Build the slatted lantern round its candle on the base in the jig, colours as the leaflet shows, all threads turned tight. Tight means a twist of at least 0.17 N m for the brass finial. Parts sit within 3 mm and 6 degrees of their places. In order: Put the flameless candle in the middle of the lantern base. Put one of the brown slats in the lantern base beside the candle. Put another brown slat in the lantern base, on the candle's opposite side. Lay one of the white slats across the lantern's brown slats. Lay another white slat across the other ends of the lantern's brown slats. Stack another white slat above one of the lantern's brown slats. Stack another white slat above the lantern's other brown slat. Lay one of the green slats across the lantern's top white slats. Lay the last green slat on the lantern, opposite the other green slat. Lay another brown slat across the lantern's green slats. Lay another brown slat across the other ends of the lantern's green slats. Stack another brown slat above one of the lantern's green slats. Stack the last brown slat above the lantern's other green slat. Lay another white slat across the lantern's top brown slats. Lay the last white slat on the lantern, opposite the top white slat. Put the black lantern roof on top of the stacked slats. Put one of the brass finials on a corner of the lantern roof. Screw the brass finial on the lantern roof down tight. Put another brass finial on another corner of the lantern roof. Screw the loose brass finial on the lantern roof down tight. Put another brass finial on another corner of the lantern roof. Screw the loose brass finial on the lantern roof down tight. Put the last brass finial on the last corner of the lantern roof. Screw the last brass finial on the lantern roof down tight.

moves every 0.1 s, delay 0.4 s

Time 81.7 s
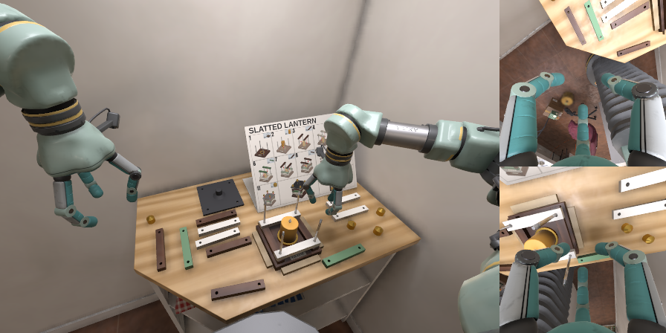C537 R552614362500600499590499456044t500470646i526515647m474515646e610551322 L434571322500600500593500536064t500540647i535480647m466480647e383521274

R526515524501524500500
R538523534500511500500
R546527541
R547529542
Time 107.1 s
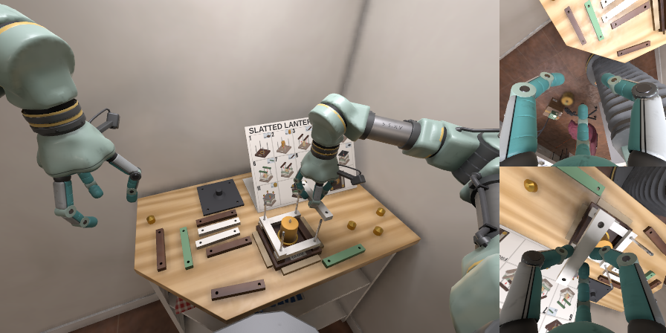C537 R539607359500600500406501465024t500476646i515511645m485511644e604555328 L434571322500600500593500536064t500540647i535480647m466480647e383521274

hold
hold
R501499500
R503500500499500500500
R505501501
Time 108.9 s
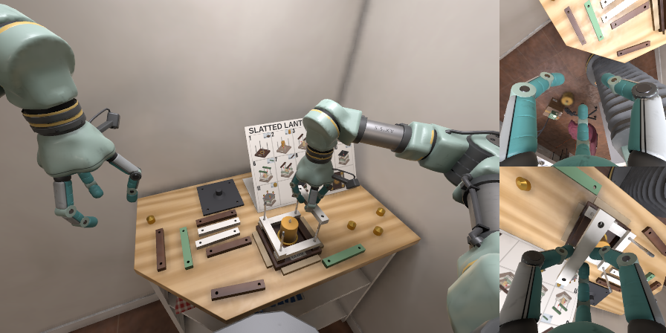C537 R539610358501600498406500465024t500476646i515511645m485511644e601556329 L434571322500600500593500536064t500540647i535480647m466480647e383521274

hold
hold
hold
R499507498501499499500
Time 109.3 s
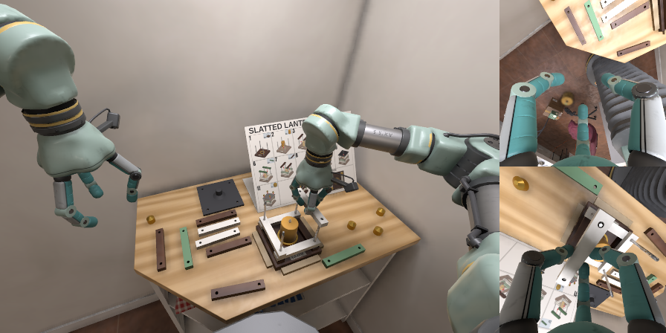C537 R539613358501600498406500465024t500476646i515511645m485511644e602558329 L434571322500600500593500536064t500540647i535480647m466480647e383521274

R499516498501499498500
R499527498501500496500
R499533498501500496500
R499534498
R499530498501500499500
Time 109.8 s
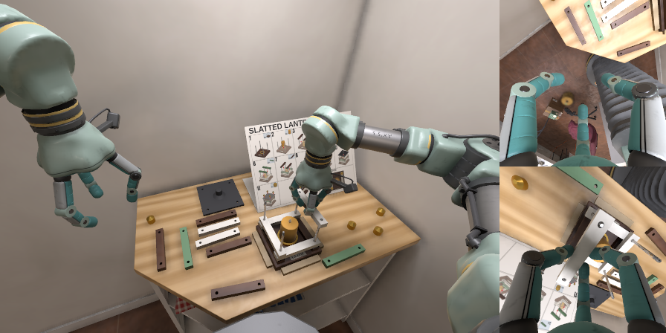C537 R539614359501600498406500465024t500476646i515511645m485511644e601558329 L434571322500600500593500536064t500540647i535480647m466480647e383521274

R499522499
R499516499
R500508499
hold
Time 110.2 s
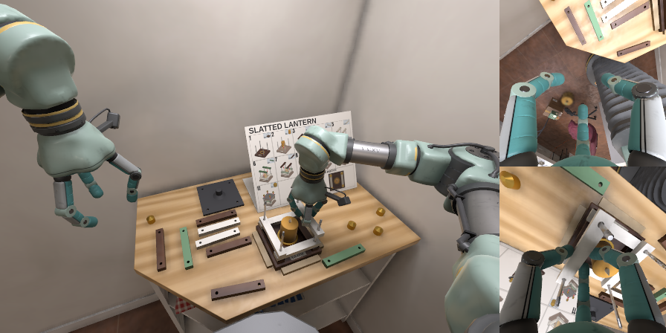C537 R538626358505600499407505465024t500476646i515511645m485511644e600563330 L434571322500600500593500536064t500540647i535480647m466480647e383521274

hold
R499498498
hold
Ri499497499m502497499
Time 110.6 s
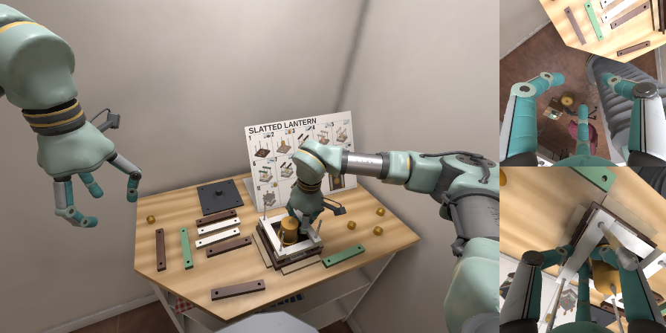C537 R538633358506600500406505465024t500476646i515511645m485511644e599567330 L434571322500600500593500536064t500540647i535480647m466480647e383521274

Rt500502499i501498500m499498500
R500495499t500497500i507502501m493502501
R500484499t500494500i511504502m489504502
R500470499t500494500i511504502m489504502
R500453499i507503501
R500442499500498500500t500499500i503501500
R500445498500490500500m499501500
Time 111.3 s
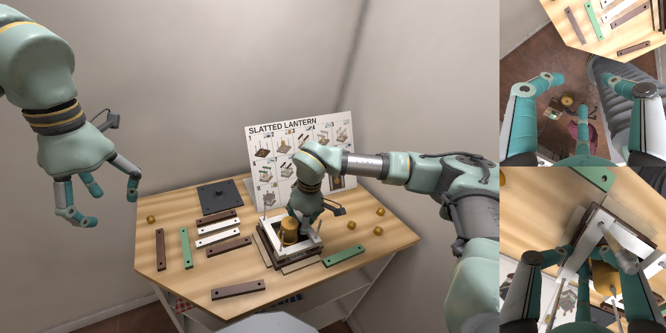C537 R538633358506600500406505465026t500475646i516511645m484511645e599567330 L434571322500600500593500536064t500540647i535480647m466480647e383521274

R501455497499479500500
R504468495498470501500
R508476494498464501500
R512484491498461501500
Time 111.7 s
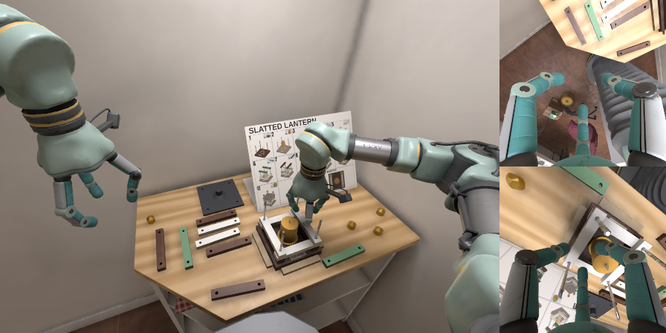C537 R539619358505600500407505464044t500470646i526515647m474515647e600560330 L434571322500600500593500536064t500540647i535480647m466480647e383521274

R514488489499461501500
R516494487499461501500
R517498487499461501500
R517503487499460501500
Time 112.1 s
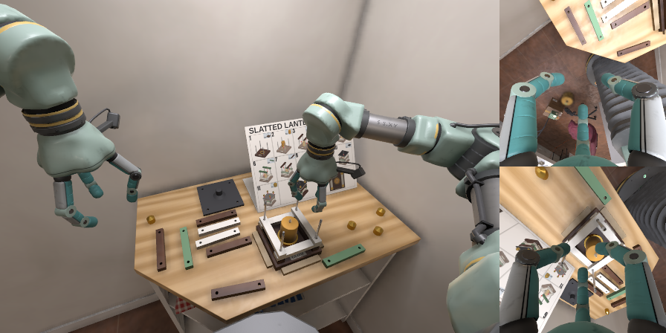C537 R540605357504600500424503435044t500470646i526515646m474515646e602552329 L434571322500600500593500536064t500540647i535480647m466480647e383521274

R516506488499460501500
R515509489499460501500
R515512488499462501500
R518518486500468501500
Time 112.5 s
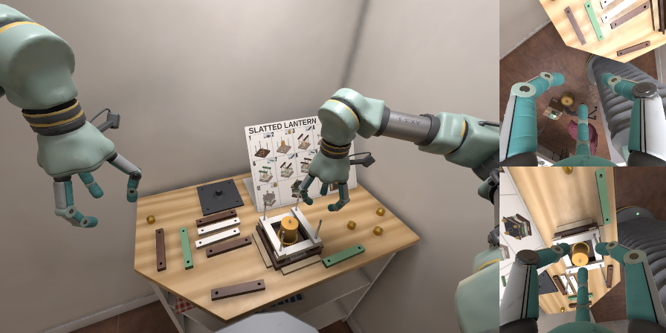C537 R546603353503600500465501406044t500470646i526515646m474515646e608550324 L434571322500600500593500536064t500540647i535480647m466480647e383521274

R522527483500476501500
R527538480500486501500
R530546479
R528547481
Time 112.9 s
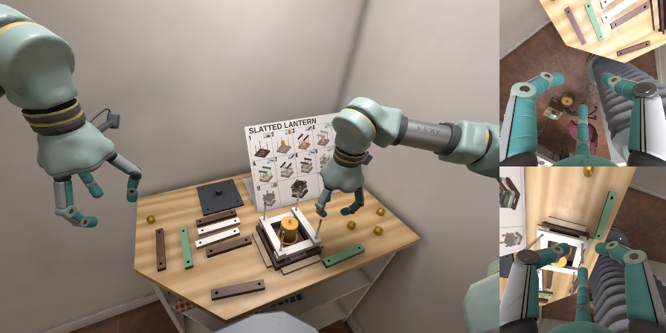C537 R552606350501600500515500401044t500470646i526515646m474515646e614551318 L434571322500600500593500536064t500540647i535480647m466480647e383521274

R521543485
R512535490
R505526495
R500514498
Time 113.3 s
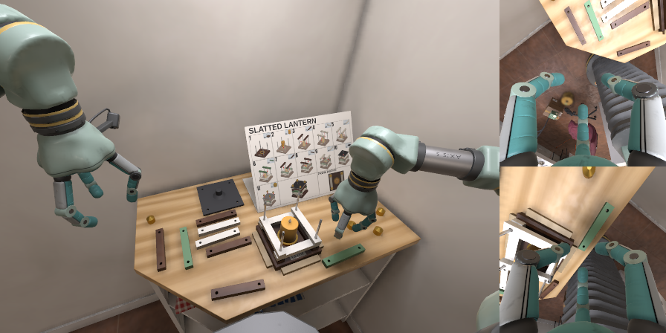C537 R561620343500600500537500407044t500470646i526515646m474515646e622555308 L434571322500600500593500536064t500540647i535480647m466480647e383521274

R499505499
hold
hold
hold
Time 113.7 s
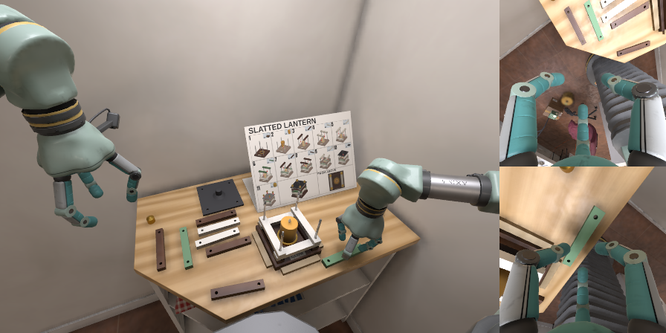C537 R567633340500600500537500407044t500470646i526515646m474515646e625558303 L434571322500600500593500536064t500540647i535480647m466480647e383522274

hold
hold
R500504499
R500510499
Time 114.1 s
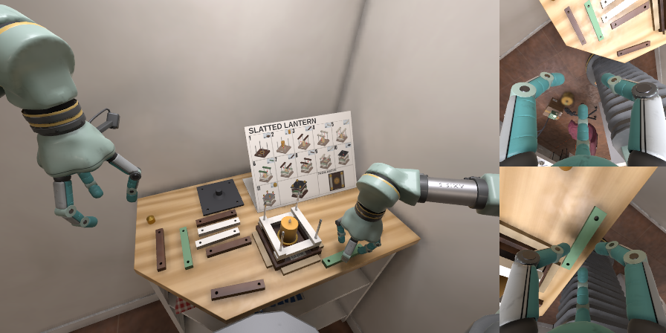C537 R567636339500600500536500407044t500470646i526515646m474515646e625559303 L434571322500600500593500536064t500540647i535480647m466480647e383521274

R500515499
R500516499
R500515499
R499512499
R499509498
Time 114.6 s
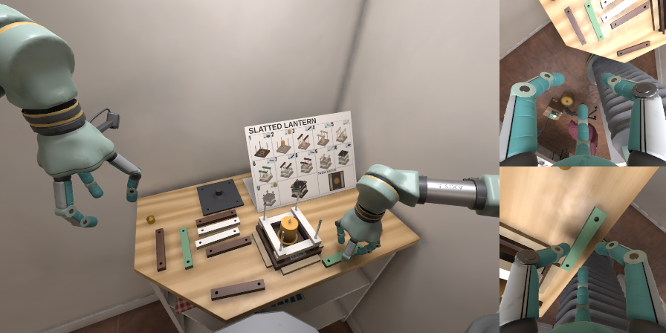C537 R567638340500600500536500407044t500470646i526515646m474515646e625559303 L434571322500600500593500536064t500540647i535480647m466480647e383521274

R499506498
hold
R500500499
hold
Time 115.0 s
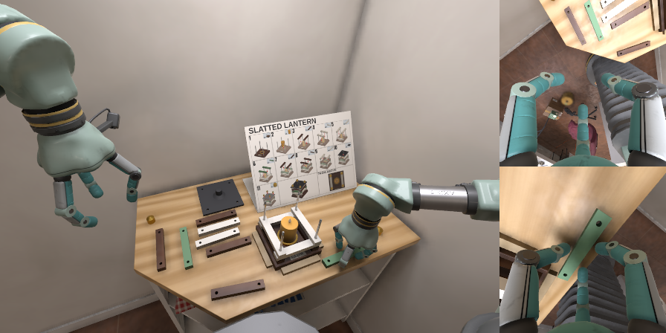C537 R567644340500600500536500407044t500470646i526515646m474515646e624560305 L434571322500600500593500536064t500540647i535480647m466480647e383521274

hold
hold
Rt500508500i493496500m507496500
Rt500511500i490495500m510494500
Rt500508500i492496500m508495500
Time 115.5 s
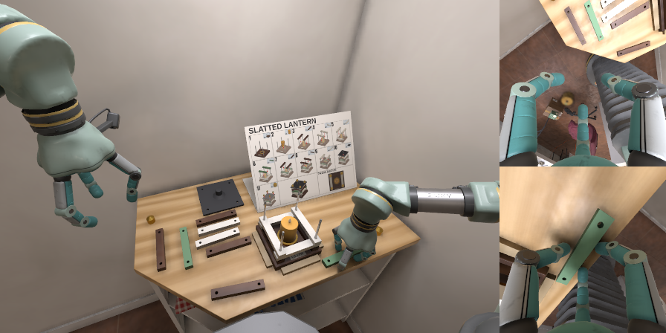C537 R567646339500600500536500407044t500470646i526515646m474515646e624561305 L434571322500600500593500536064t500540647i535480647m466480647e383521274

Rt500502499i496498498m504497498
Rt500504498i496496497m504496497
Rt500504497
R499491499t500508497i496495498m504496498
R499478499
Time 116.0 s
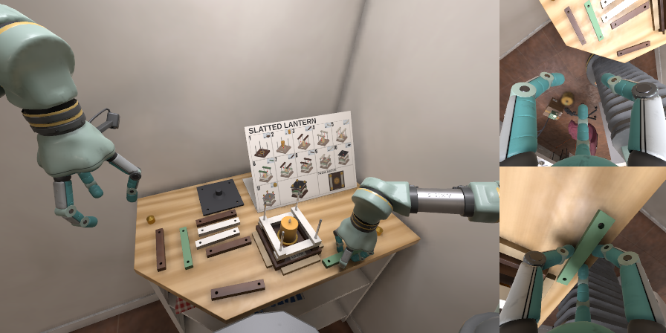C537 R567646340500600500536500407030t500477647i519512647m481512647e624561305 L434571322500600500593500536064t500540647i535480647m466480647e383521274

R499459499i497495499m503496499
R499442499t500506498i495496498m505496498
R497432500
R493429502
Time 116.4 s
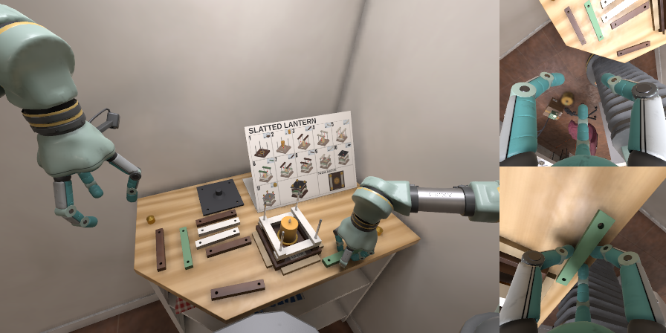C537 R567644339500600500536500407027t500477646i517511645m483511645e624561305 L434571322500600500593500536064t500540647i535480647m466480647e383521274

R483434507e489484518 Le501501501
R470442514499501499500i498496499m502496499
R457456522
R445472527
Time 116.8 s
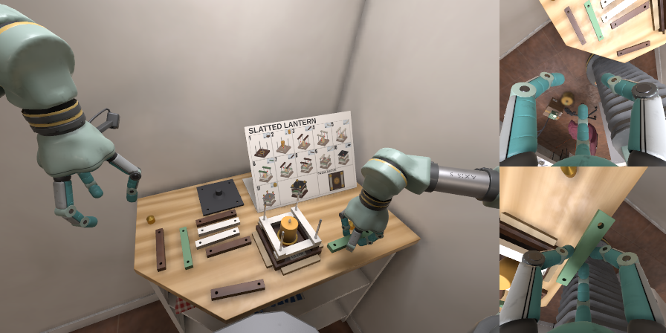C537 R567624340500600501536501407025t500477646i516511645m485511645e626557302 L434571322500600500593500536064t500540647i535480647m466480647e383521274

R439486530
R437494531i498495498m501495498
R441498529
R447501526501501501500
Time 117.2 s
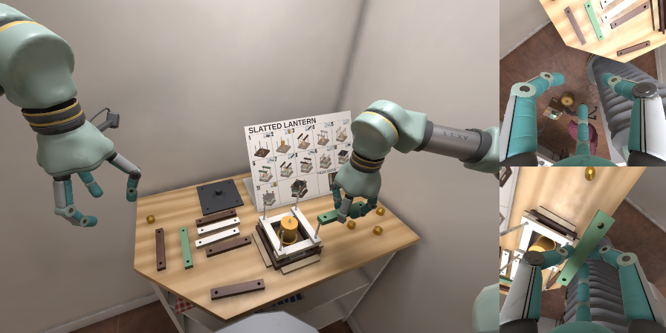C537 R555604346500600500536500407025t500477646i515511645m485511645e619551312 L434571322500600500593500536064t500540647i535480647m466480647e383521274

R460507519i497496499m503497499
R476513511
R489514504
hold
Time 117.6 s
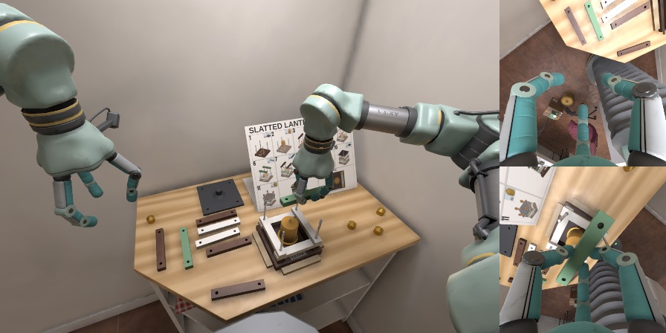C537 R533602357501600499536499407024t500477646i515511645m485510645e600547330 L434571322500600500593500536064t500540647i535480647m466480647e383521274

hold
hold
hold
hold
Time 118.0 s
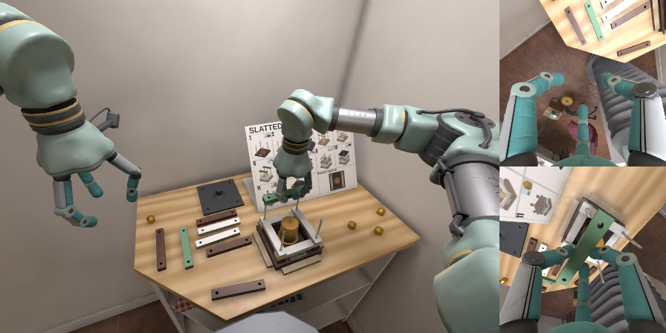C537 R525606362500600499535499406024t500477646i515511645m485511645e590549336 L434571322500600500593500536064t500540647i535480647m466480647e384521274

R499499501
R498500503500500499500
R497500505
R497500505
R497500505500500499500
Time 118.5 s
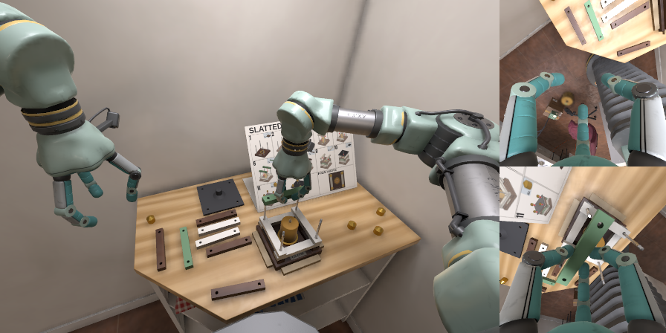C537 R524607362500600500535500406024t500477646i515511645m485511645e590549336 L434571322500600500593500536064t500540647i535480647m466480647e383521274

R497501504
R498502502
R499503500
R500505499i497496498m502495498
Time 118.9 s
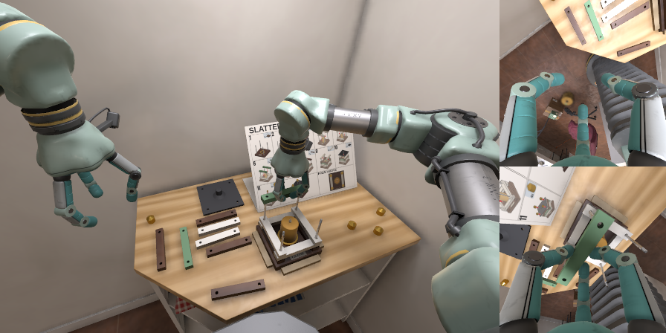C537 R523607364501600500535499406024t500477646i515511645m485511645e588549337 L434571322500600500593500536064t500540647i535480647m466480647e383521274

R500505499
R500505499
R500505499t500507498m502497499
R500505499
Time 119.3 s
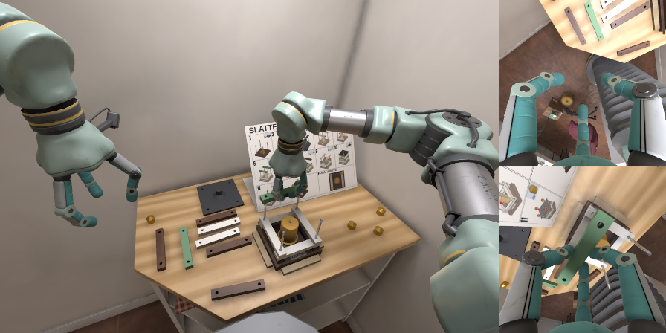C537 R523608365501600499535499406024t500477646i515511645m485511645e587550338 L434571322500600500593500536064t500540647i535480647m466480647e384521274

R499505498
R499504498
R499502498
R500500499
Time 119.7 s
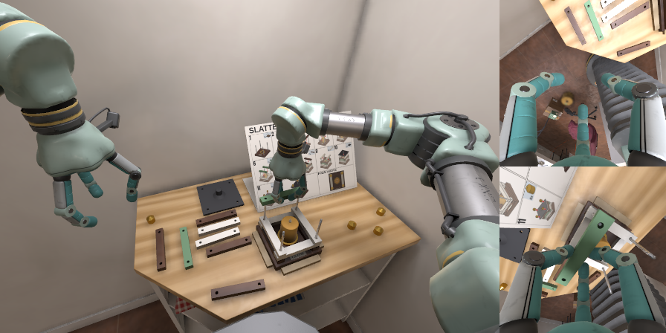C537 R523611366501600499535499406024t500477647i515511645m485511645e587551338 L434571322500600500593500536064t500540647i535480647m466480647e383521274

hold
hold
R500505498501500500500
R500513498503500501500
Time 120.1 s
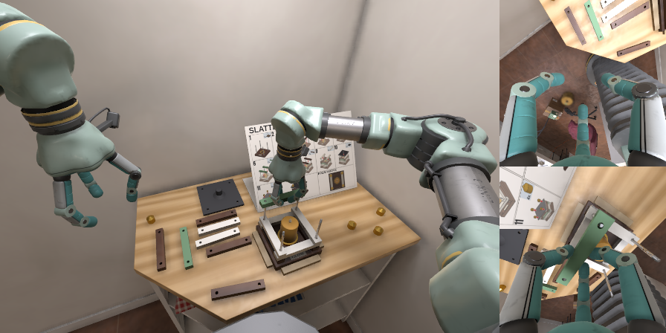C537 R523613365501600500535499406024t500477647i514511645m485511645e587552338 L434571322500600500593500536064t500540647i535480647m466480647e383521274

R500522497505500502500
R500527497505500502500
R500527497
R500524498502501501500
R500518499
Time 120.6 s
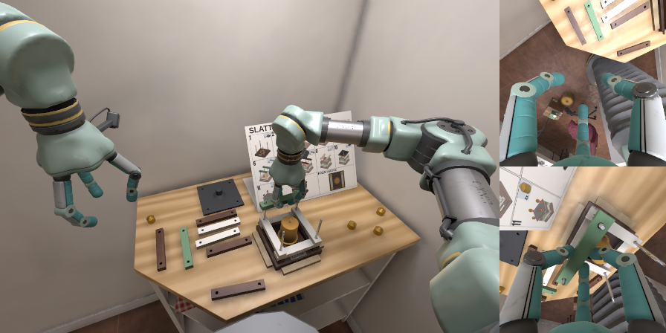C537 R523615365501600501535500406024t500477647i514511645m485511645e587554338 L434571322500600500593500536064t500540647i535480647m466480647e384521274

R500513499
R500506499
hold
hold
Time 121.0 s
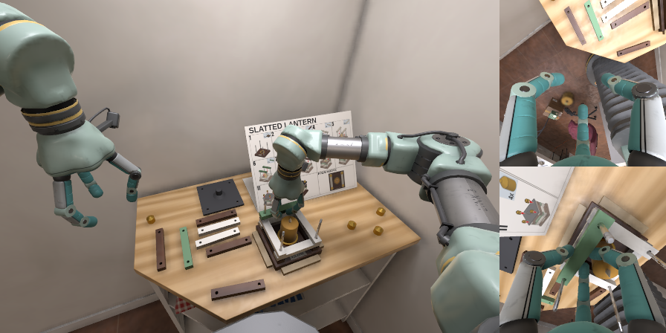C537 R523626365499600505535505406024t500477647i514511645m485511645e589560337 L434571322500600500593500536064t500540647i535480647m466480647e383521274

hold
Rt500503499i499498499m501498499
R499496498t500501500i499500500m501500500
R499484499t500498500i501501500m499501500
R499469499t500497500i503501500m497501500
R500451499500499500500t500496500i504502500m496502500
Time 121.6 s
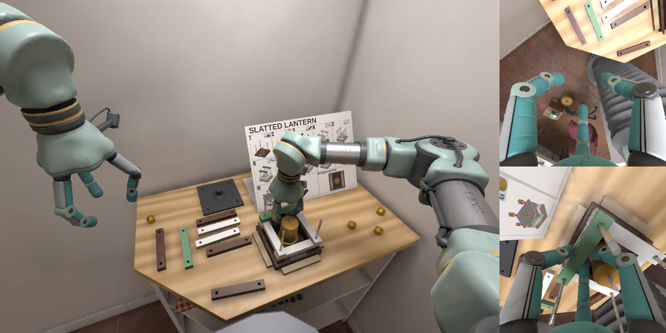C537 R523629365499600506534506406024t500477647i514511645m485511645e589562337 L434571322500600500593500536064t500540647i535480647m466480647e383521274

R498441498500495500500t500494500i508503501m493503501
R492444497500483499500t500496500i508503501m492503501
R485457495499471498500i507502501
R476475493499462497500m495501501
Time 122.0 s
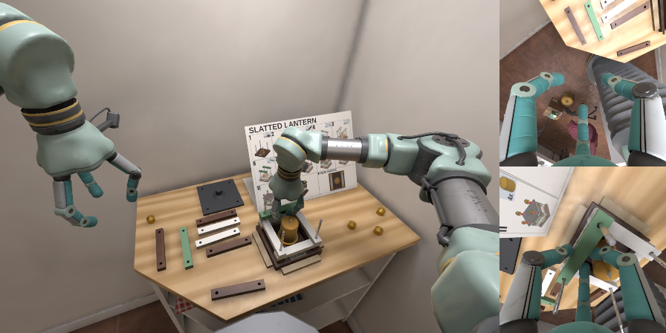C537 R523625365499600506534506406027t500475647i515512645m484512645e589560336 L434571322500600500593500536064t500540647i535480647m466480647e383521274

R468488491499460497500
R464500491499459498500
R463507490499459498500i501500500
R464512490498459498500
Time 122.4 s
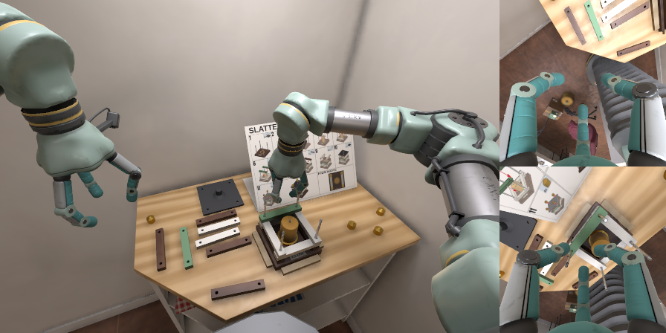C537 R521607365498600506546506411040t500470647i522515646m478515646e587548337 L434571322500600500593500536064t500540647i535480647m466480647e383521274

R465514490498459499500
R466515491499459499500
R466516491499460500500
R465518491499461500500
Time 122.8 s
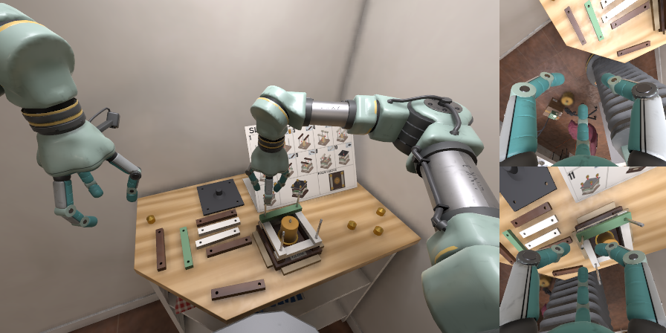C537 R508604362500600503587502451044t500470647i525515646m474515647e577545341 L434571322500600500593500536064t500540647i535480647m466480647e384521274

R463520490499465500500
R456525488499477500500
R448530486500489500500
R442534485
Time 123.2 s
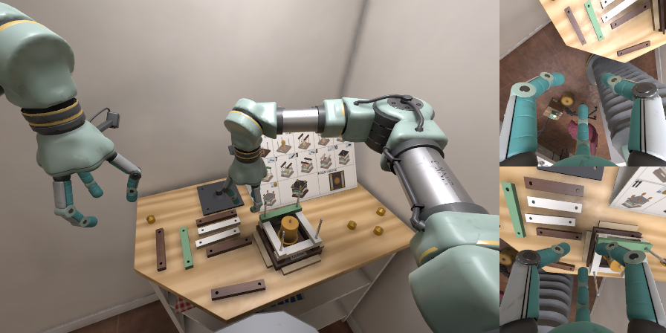C537 R497609359500600501600500496044t500470647i526515646m474515647e564545345 L434571322500600500593500536064t500540647i535480647m466480647e384521274

R441534485
R447530486
R455525487
R466519490
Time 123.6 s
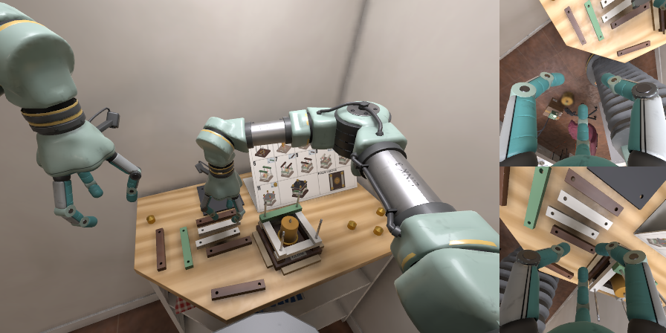C537 R479620355501600500594500534044t500470647i526515646m474515647e548550347 L434571322500600500593500536064t500540647i535480647m466480647e384521274

R475514493
R487507496
R495502498
hold
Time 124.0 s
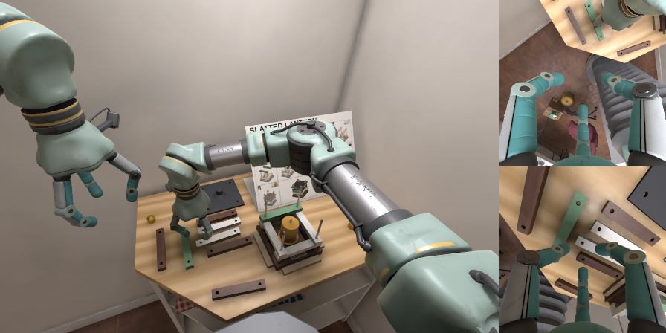C537 R461630350501600500594499535044t500470647i526515646m474515647e528558345 L434571322500600500593500536064t500540647i535480647m466480647e384521274

hold
hold
hold
hold
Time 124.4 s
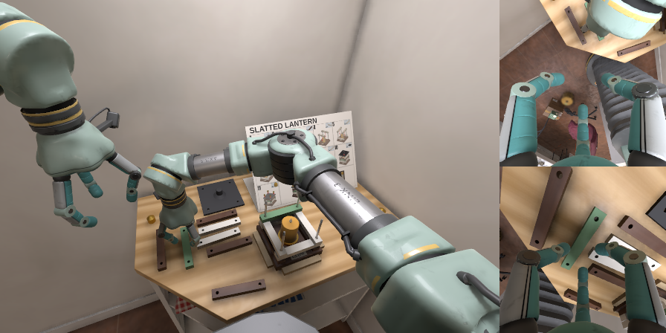C537 R452636348501600500594499535044t500470647i526515646m474515647e521561343 L434571322500600500593500536064t500540647i535480647m466480647e384521274

R503499499
hold
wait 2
R501504499
R500510499
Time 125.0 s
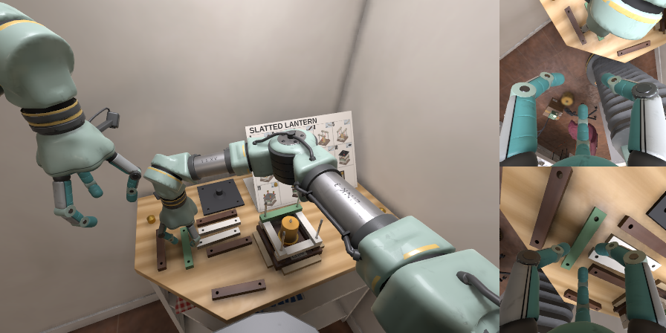C537 R452636348500600500594500535044t500470647i526515646m474515647e521561343 L434571322500600500593500536064t500540647i535480647m466480647e384521274

R500515499
R500516499
R501515499
R501513499
R501509499
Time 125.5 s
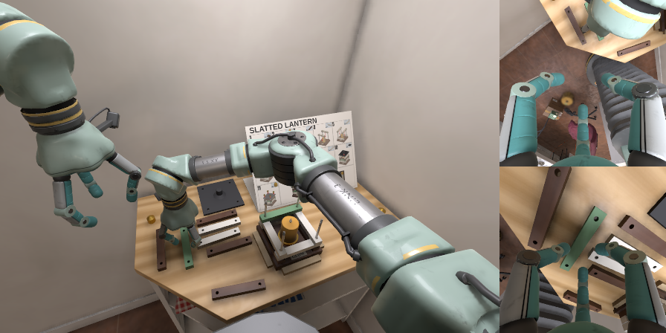C537 R453637348500600500594500535044t500470647i526515646m474515647e521563343 L434571322500600500593500536064t500540647i535480647m466480647e384521274

R501506499
hold
hold
hold
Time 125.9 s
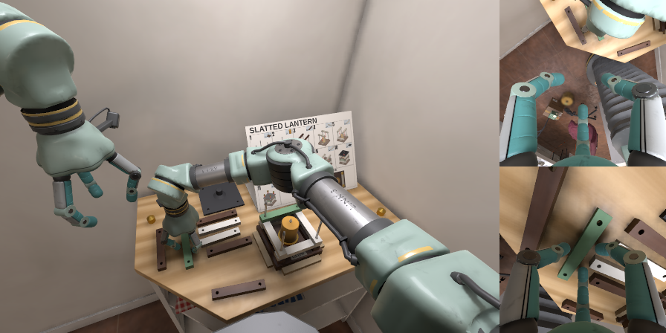C537 R452643348500600500594499535044t500470647i526515646m474515647e520567342 L434571322500600500593500536064t500540647i535480647m466480647e384521274

Rt500505500i497498500m504497500
Rt500512500i490494500m510494500
Rt500509500i493495501m507495500
Rt500505498i495497498m505497498
R502497499t500506497i494496497m506496497
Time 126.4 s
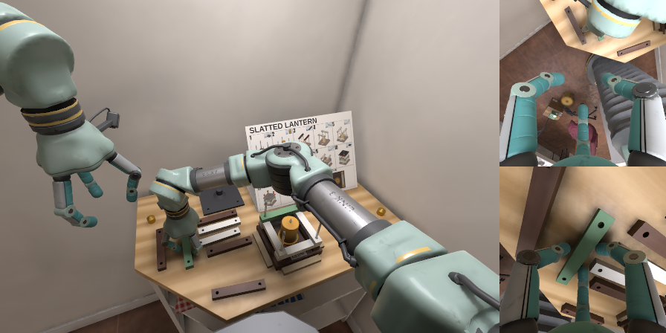C537 R452646348500600500594500535044t500470647i526515646m474515647e520568342 L434571322500600500593500536064t500540647i535480647m466480647e384521274

R504486499500499500500i495496497
R509472499500496500500t500508497i495495498m506495498
R524461499500486500500t500508498i495495498m506495498
R541457497500475500500
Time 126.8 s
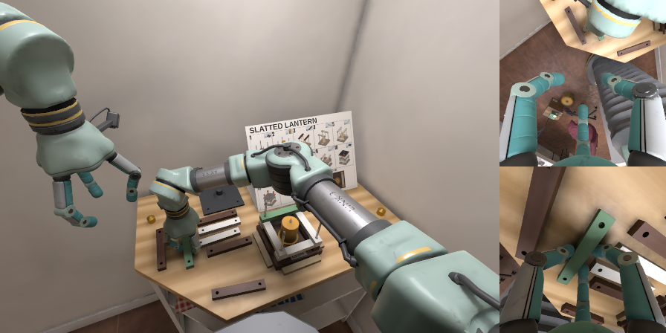C537 R452646348500600500594500535030t500477648i519512647m481512647e520568342 L434571322500600500593500536064t500540647i535480647m466480647e384521274

R554456498500468500500
R557457497499466500500m502495498
R558458498499466500500
R557458497499466500500
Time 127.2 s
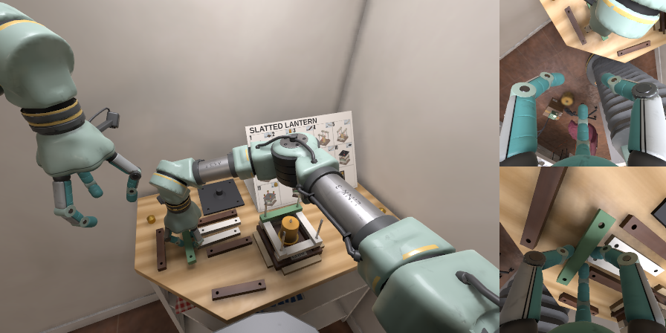C537 R454640348500600500593500538026t500477647i517511645m484511646e524562344 L434571322500600500593500536064t500540647i535480647m466480647e384521274

R557458497500466500500
R558459497500466499500m503496498
R560464497500466499500
R563469497499466499500
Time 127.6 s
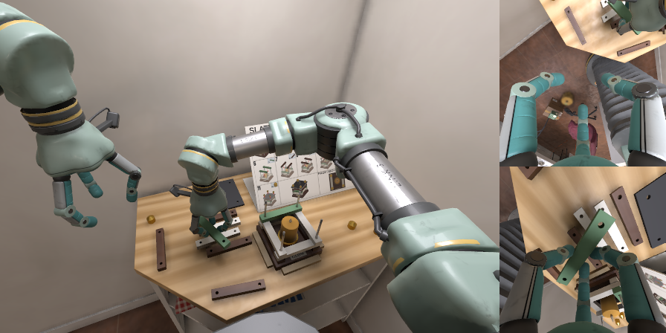C537 R475622348500600500567500575024t500477647i515511645m485511645e544548347 L434571322500600500593500536064t500540647i535480647m466480647e384521274

R566479497499466499500
R566487497500467499500
R561497497500470499500
R551502497500474499500
